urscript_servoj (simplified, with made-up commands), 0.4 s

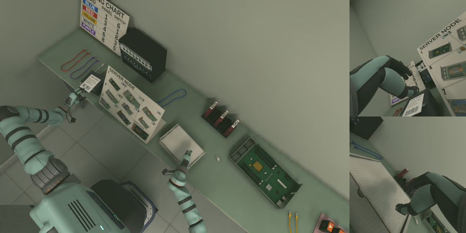R joints 41 40 -61 108 15 -69 92, 508 -77 982, 41 12 -90, 88 21 43, 33, tips 13 17 104, 17 62 105, 4 63 105. L joints 6 98 -70 98 85 78 -16, 358 589 1022, 81 3 -59, -56 -27 -78, 27, tips 12 -19 104, 18 -59 105, 3 -60 105. Torso joints 369. Base. Camera 197 -113 2149, 35 19 -92, 67 -73 10
right: servoj([0.7235, 0.6985, -1.0714, 1.8904, 0.2649, -1.2030, 1.6061])
right: rq_move(150)
right: set_thumb([0.013, 0.017, 0.104])
right: set_index([0.017, 0.062, 0.105])
right: set_middle([0.004, 0.063, 0.105])
left: servoj([0.1058, 1.7185, -1.2152, 1.7047, 1.4750, 1.3644, -0.2723])
left: rq_move(169)
left: set_thumb([0.012, -0.019, 0.104])
left: set_index([0.018, -0.059, 0.105])
left: set_middle([0.003, -0.060, 0.105])
set_torso([0.369])
set_base([0.000, 0.000, 0.0000])

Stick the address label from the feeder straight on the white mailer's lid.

right: servoj([0.8481, 0.8339, -1.1777, 1.7362, 0.1867, -0.6230, 1.4130])
right: rq_move(141)
right: set_thumb([0.013, 0.015, 0.104])
right: set_index([0.017, 0.063, 0.105])
right: set_middle([0.004, 0.064, 0.105])
left: servoj([0.1945, 1.5642, -1.3228, 1.3003, 1.3681, 1.1952, -0.1241])
left: rq_move(168)
set_base([0.000, 0.000, -0.0002])
